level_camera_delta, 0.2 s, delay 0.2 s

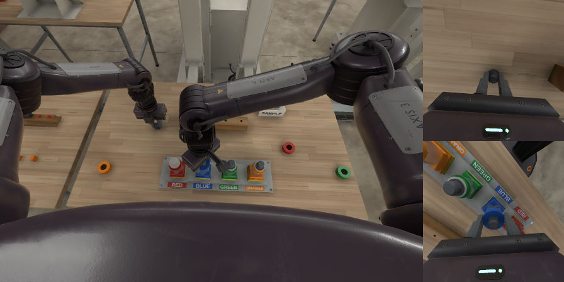R -28 589 228, 0 100 0, -68 0 -73, 45. L -232 679 439, 0 100 0, 100 0 -4, 21. Base. Head 2 62. Camera 697, 0 88 47, 100 0 0

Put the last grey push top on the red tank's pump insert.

R499501500500502500519 L500500500500500500479 B500500500
